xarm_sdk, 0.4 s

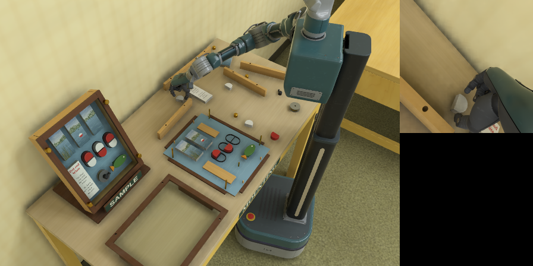R 559 -100 32, 0 0 -100, 100 -7 0, 27, tips 15 18 124, 15 76 126, 7 43 74, -10 41 66, -22 39 59. Base. Camera 133 1117 1326, 17 -61 -77, -97 -26 0
arm.set_servo_cartesian([559.5, -100.3, 31.5, 179.9, 0.3, 85.7])
arm.set_gripper_position(238)
arm.move_thumb(15.2, 17.5, 124.3)
arm.move_index(15.1, 75.7, 125.8)
arm.move_middle(6.6, 43.1, 74.0)
arm.move_ring(-10.0, 40.7, 65.6)
arm.move_little(-21.6, 39.3, 59.0)
base.move(0.0, 0.0, 0.0)

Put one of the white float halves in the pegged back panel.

arm.set_servo_cartesian([559.9, -100.2, 21.6, 179.9, 0.2, 85.7])
arm.set_gripper_position(44)
arm.move_thumb(15.2, 23.9, 124.3)
arm.move_index(15.5, 65.2, 125.8)
arm.move_middle(6.6, 43.5, 73.4)
arm.move_ring(-10.1, 40.6, 65.2)
arm.move_little(-21.0, 39.5, 58.5)
